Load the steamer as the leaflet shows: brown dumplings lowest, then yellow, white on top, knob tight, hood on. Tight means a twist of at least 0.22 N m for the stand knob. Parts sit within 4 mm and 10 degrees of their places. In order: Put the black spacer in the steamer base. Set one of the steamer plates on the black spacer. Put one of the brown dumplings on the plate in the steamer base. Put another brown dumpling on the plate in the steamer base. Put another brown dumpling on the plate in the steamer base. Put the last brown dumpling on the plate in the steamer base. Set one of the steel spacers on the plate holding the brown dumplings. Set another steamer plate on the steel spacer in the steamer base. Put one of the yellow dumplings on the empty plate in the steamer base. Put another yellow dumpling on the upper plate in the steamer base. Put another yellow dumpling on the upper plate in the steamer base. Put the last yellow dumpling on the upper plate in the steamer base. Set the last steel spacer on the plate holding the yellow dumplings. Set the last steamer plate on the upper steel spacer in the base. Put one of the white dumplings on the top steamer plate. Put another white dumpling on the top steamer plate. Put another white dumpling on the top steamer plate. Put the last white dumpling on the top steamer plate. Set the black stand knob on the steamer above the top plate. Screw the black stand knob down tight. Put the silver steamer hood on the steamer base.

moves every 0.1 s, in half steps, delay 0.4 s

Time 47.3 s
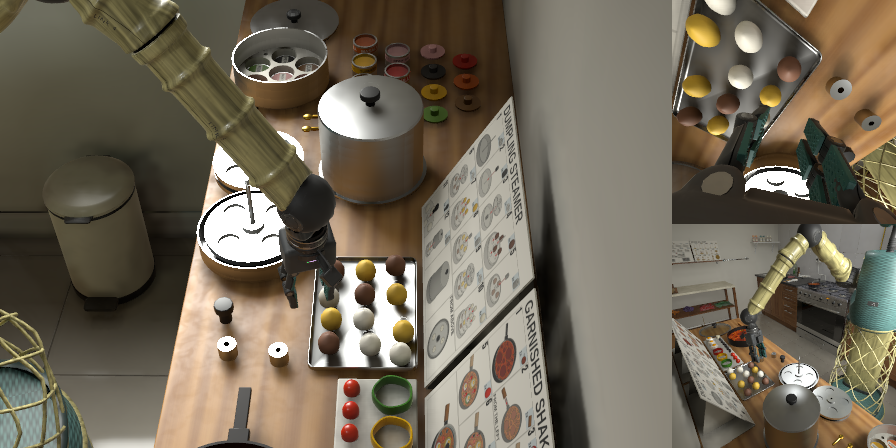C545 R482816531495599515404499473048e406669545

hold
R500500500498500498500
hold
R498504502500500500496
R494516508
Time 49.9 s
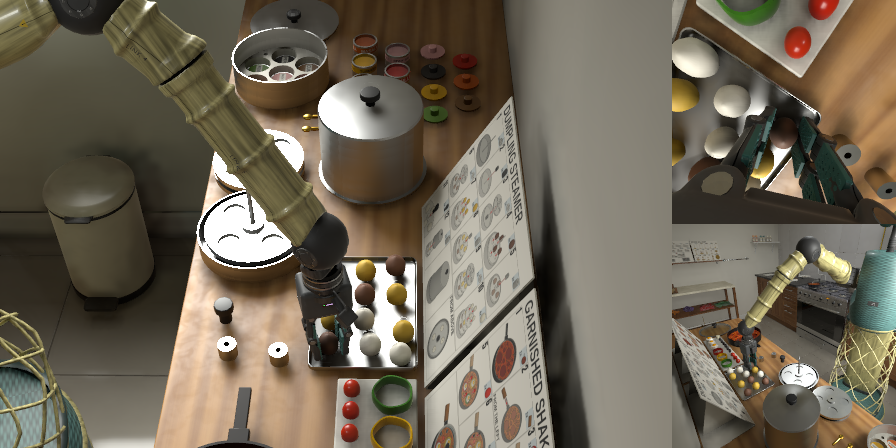C545 R487832519500600500403500475032e413685551

hold
R502500500
hold
hold
hold
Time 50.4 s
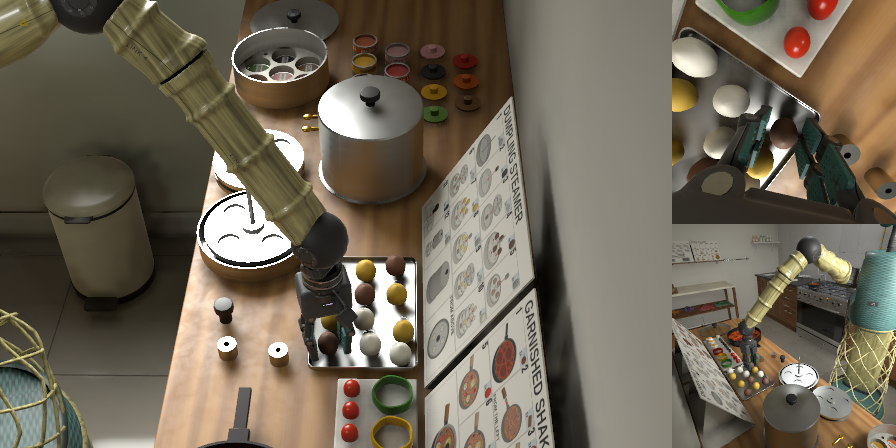C545 R487832519500600500403500475042e413685552

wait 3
R500498500
R500482500
R500462500
R498444502
R498442502
R500462500
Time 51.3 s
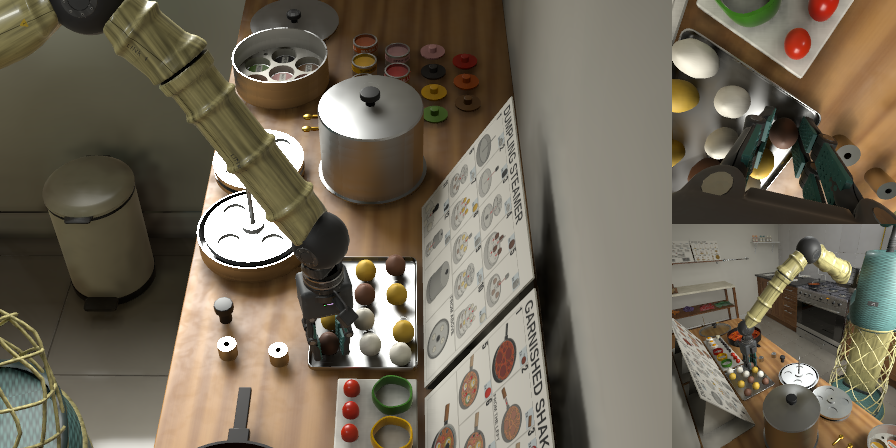C545 R488831519500600500403500475034e413684552

hold
hold
R500500500
hold
hold
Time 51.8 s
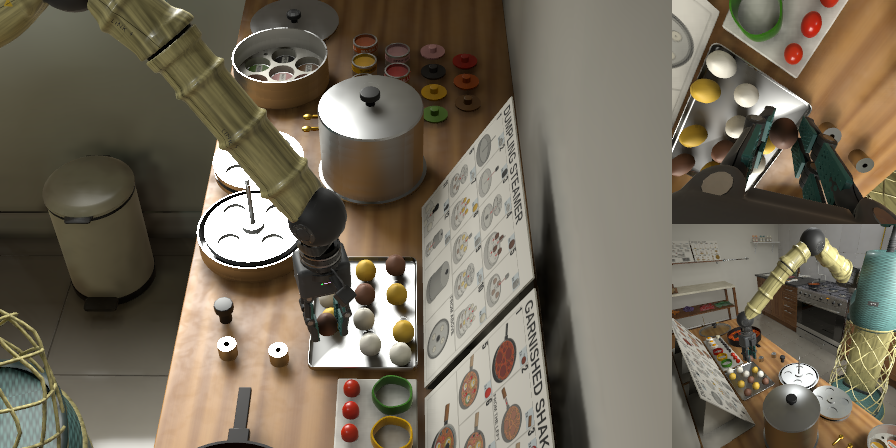C545 R487820519500600499403500475034e409677553

R498498502
R498498502
hold
hold
R489484520500498498500
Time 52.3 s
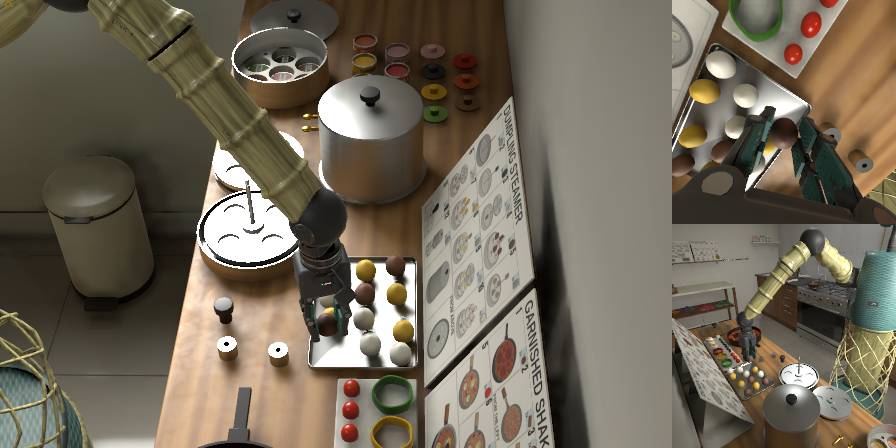C545 R487820519500600499403500475034e409677553

R475472541502496498500
R464460561500492500500
R456454573500490500500
R454454581500490500500
R452454581500490502500
R452454581500488502500
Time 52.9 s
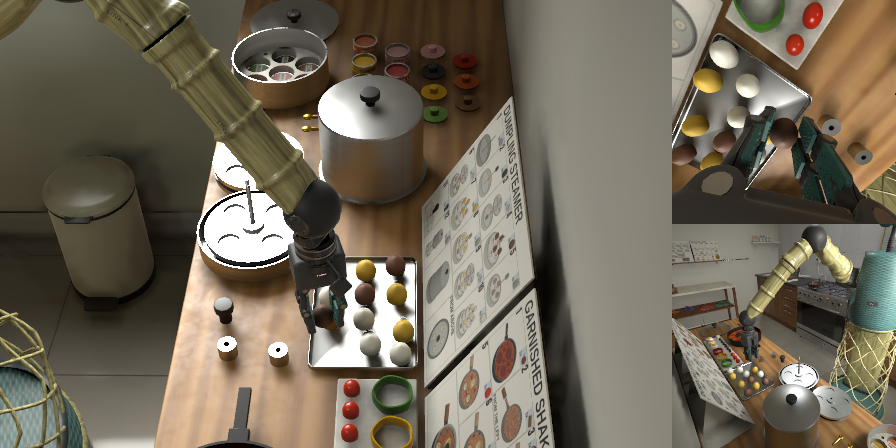C545 R485817523501600500404501473034e407673555

R452454581500488502500
R452454583500490500500
R452454583500490500500
R450458583500488502500
R450462583500488502500e445462533
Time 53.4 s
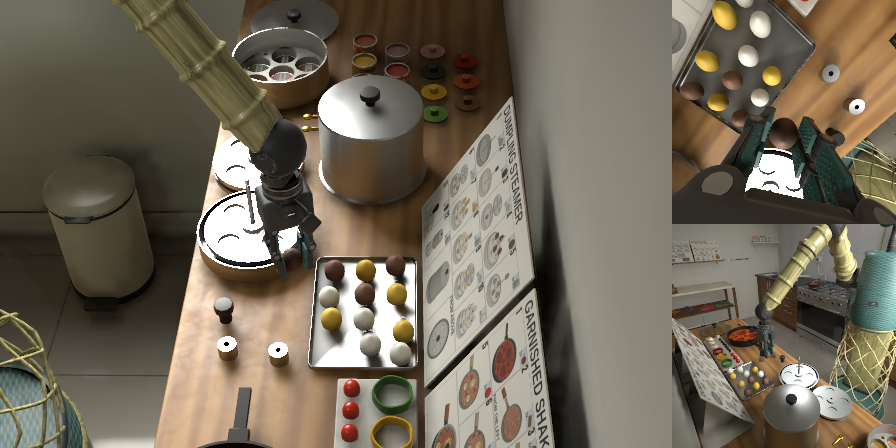C545 R472805544501600500407501464034e394658569

R450470585502488502500e450460515
R450480585502488502500e460464501
R450502583500490502500e478476495
R456524577500490500500e492492498
R466546561502492500500e508512510
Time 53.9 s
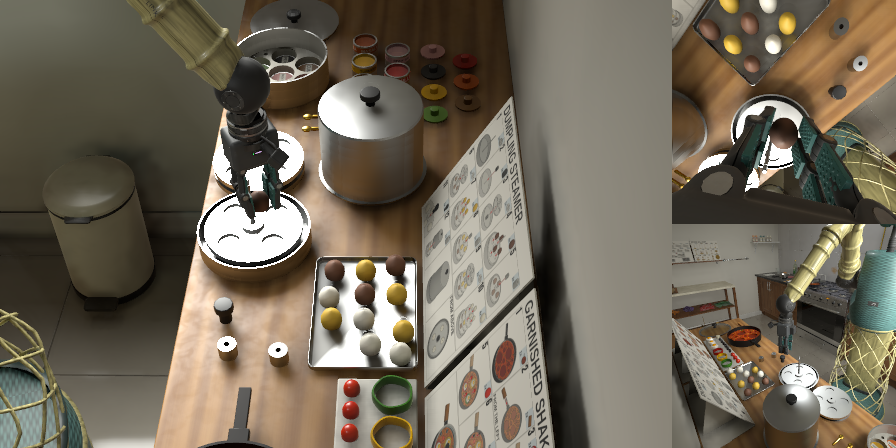C545 R458793568501600499411500454034e378646582

R477558543502494502500
R485562526
R488564516500498500500
R492568508
R496570504
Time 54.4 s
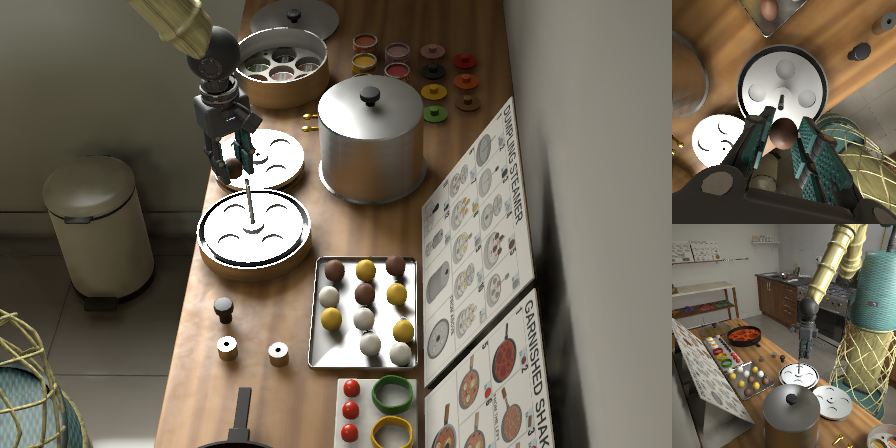C545 R446796589501600499416500445034e372643584

R500560502
R500544500
R498534500
R498528500
R500516500
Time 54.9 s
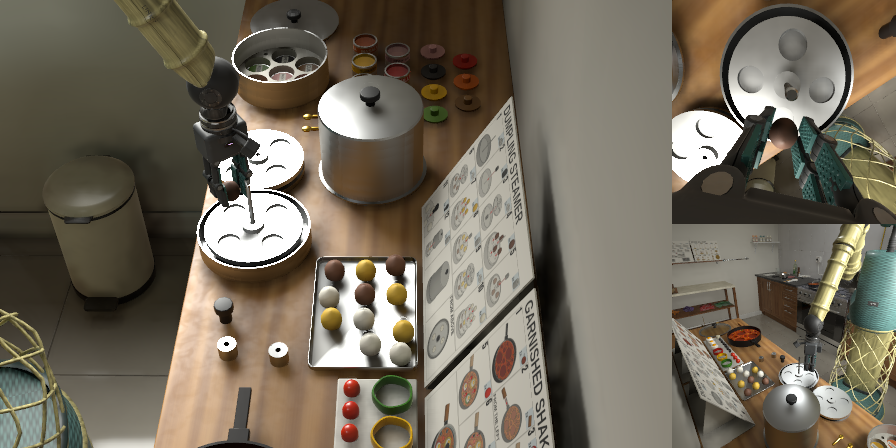C545 R443815593500600500417500444034e381654588

hold
R500498500
hold
hold
R500500500
